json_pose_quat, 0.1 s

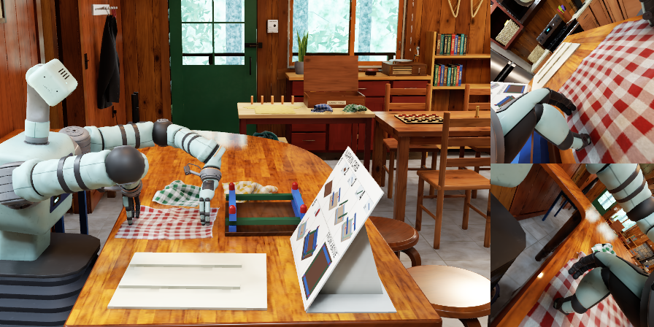R 307 62 1013, 0 2 -100, 0 100 2, 47, tips 13 9 104, 18 69 106, 4 69 105. L 526 64 1012, 0 -2 -100, -1 100 -2, 47, tips 13 -10 104, 18 -69 105, 4 -69 105. Base. Camera 695 -1695 1626, -3 97 -24, 100 3 0
{"right": {"position": [0.307, 0.062, 1.013], "rotation": [0.001, -0.002, -1.000, -0.011], "gripper": 0.047, "thumb": [0.013, 0.009, 0.104], "index": [0.018, 0.069, 0.106], "middle": [0.004, 0.069, 0.105]}, "left": {"position": [0.526, 0.064, 1.012], "rotation": [0.001, 0.007, -1.000, 0.008], "gripper": 0.047, "thumb": [0.013, -0.010, 0.104], "index": [0.018, -0.069, 0.105], "middle": [0.004, -0.069, 0.105]}, "base": [0.000, 0.000, 0.000]}

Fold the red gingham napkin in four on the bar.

{"right": {"position": [0.309, 0.062, 1.012], "rotation": [0.000, -0.002, -1.000, -0.012], "thumb": [0.013, 0.009, 0.105], "middle": [0.004, 0.070, 0.105]}, "left": {"position": [0.526, 0.063, 1.009], "rotation": [0.002, 0.005, -1.000, 0.007], "thumb": [0.013, -0.009, 0.105], "index": [0.018, -0.070, 0.105]}}
